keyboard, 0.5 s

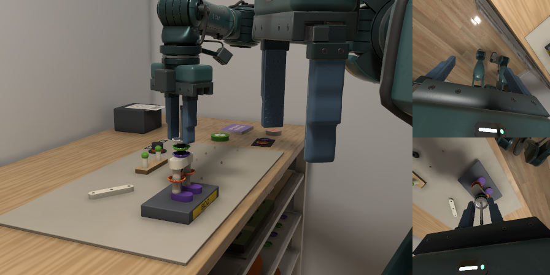R -43 175 748, -1 100 0, 69 0 -73, 30. L 74 80 367, 0 100 0, -14 0 99, 110. Base. Camera 1165, 0 24 97, 100 0 0

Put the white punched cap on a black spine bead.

R> q1 z15
